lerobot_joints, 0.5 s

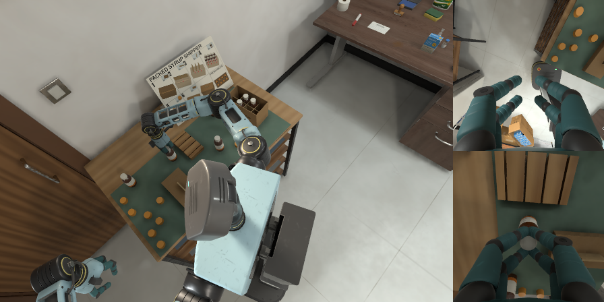R joints 78 48 -85 84 -98 84 54, 537 -267 115, 0 0 -100, -95 31 0, 0, tips 19 -6 131, 19 6 132, -19 6 131, -19 -6 131. L joints -13 126 28 118 -54 83 -51, 386 275 329, 0 0 -100, 0 -100 0, 20, tips 19 18 131, 19 -18 131, -19 -18 131, -19 18 131. Torso joints 780. Base. Camera -62 119 1148, 27 -39 -88, -92 -36 -12
{"right_j1.pos": 78.0, "right_j2.pos": 47.9, "right_j3.pos": -85.3, "right_j4.pos": 83.5, "right_j5.pos": -97.7, "right_j6.pos": 84.5, "right_j7.pos": 53.7, "right_grip.pos": 0, "right_thumb_x.pos": 19.0, "right_thumb_y.pos": -5.8, "right_thumb_z.pos": 131.1, "right_index_x.pos": 18.6, "right_index_y.pos": 6.1, "right_index_z.pos": 131.5, "right_middle_x.pos": -18.6, "right_middle_y.pos": 6.0, "right_middle_z.pos": 131.1, "right_ring_x.pos": -18.6, "right_ring_y.pos": -6.1, "right_ring_z.pos": 131.2, "left_j1.pos": -12.9, "left_j2.pos": 126.2, "left_j3.pos": 28.0, "left_j4.pos": 118.3, "left_j5.pos": -53.7, "left_j6.pos": 83.0, "left_j7.pos": -50.7, "left_grip.pos": 18, "left_thumb_x.pos": 18.6, "left_thumb_y.pos": 17.7, "left_thumb_z.pos": 131.2, "left_index_x.pos": 18.6, "left_index_y.pos": -18.1, "left_index_z.pos": 131.1, "left_middle_x.pos": -18.6, "left_middle_y.pos": -18.0, "left_middle_z.pos": 131.1, "left_ring_x.pos": -18.6, "left_ring_y.pos": 18.1, "left_ring_z.pos": 131.1, "t1.pos": 779.9, "forward.pos": 0.0, "left.pos": 0.0, "turn_left.pos": 0.0}

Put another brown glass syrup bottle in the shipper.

{"right_j1.pos": 81.9, "right_j2.pos": 60.3, "right_j3.pos": -82.1, "right_j4.pos": 95.1, "right_j5.pos": -94.1, "right_j6.pos": 90.7, "right_j7.pos": 52.5, "right_grip.pos": 0, "right_thumb_x.pos": 19.0, "right_thumb_y.pos": 3.7, "right_thumb_z.pos": 126.1, "right_index_x.pos": 18.6, "right_index_y.pos": -9.9, "right_index_z.pos": 123.1, "right_middle_x.pos": -18.6, "right_middle_y.pos": -8.5, "right_middle_z.pos": 123.7, "right_ring_x.pos": -18.6, "right_ring_y.pos": 8.4, "right_ring_z.pos": 123.6, "left_j1.pos": -12.7, "left_j2.pos": 126.1, "left_j3.pos": 28.0, "left_j4.pos": 118.5, "left_j5.pos": -53.7, "left_j6.pos": 83.0, "left_j7.pos": -50.6, "left_grip.pos": 18, "left_thumb_x.pos": 18.6, "left_thumb_y.pos": 17.9, "left_thumb_z.pos": 131.3, "left_index_x.pos": 18.6, "left_index_y.pos": -18.6, "left_index_z.pos": 131.4, "left_middle_x.pos": -18.6, "left_middle_y.pos": -18.6, "left_middle_z.pos": 131.4, "left_ring_x.pos": -18.6, "left_ring_y.pos": 18.6, "left_ring_z.pos": 131.4, "t1.pos": 780.0, "forward.pos": 0.0, "left.pos": -0.1, "turn_left.pos": 0.0}
